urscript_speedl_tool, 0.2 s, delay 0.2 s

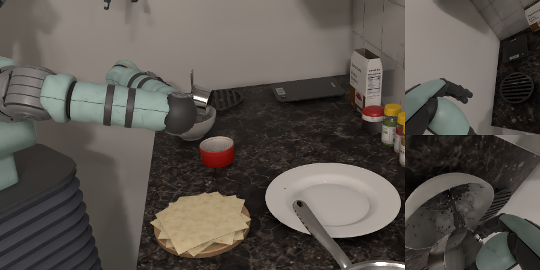R -84 472 1206, 95 22 -23, 9 49 87, 73, tips 14 -3 105, 17 83 106, 4 82 106. L -255 208 1323, 0 100 0, -68 0 -73, 81, tips 13 10 103, 18 -89 104, 3 -89 105. Camera 1499, -5 44 90, 99 12 0

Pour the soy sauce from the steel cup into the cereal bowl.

speedl(in_tool([-0.009, -0.005, -0.021, 0.28, -0.49, -0.01]), a=5) # right
rq_move(70) # right
set_thumb([0.000, 0.000, 0.000]) # right
set_index([0.000, 0.000, 0.000]) # right
set_middle([0.000, 0.000, 0.000]) # right
speedl(in_tool([0.000, 0.000, 0.000, 0.00, 0.00, 0.00]), a=5) # left
rq_move(0) # left
set_thumb([0.000, 0.000, 0.000]) # left
set_index([0.000, 0.000, 0.000]) # left
set_middle([0.000, 0.000, 0.000]) # left
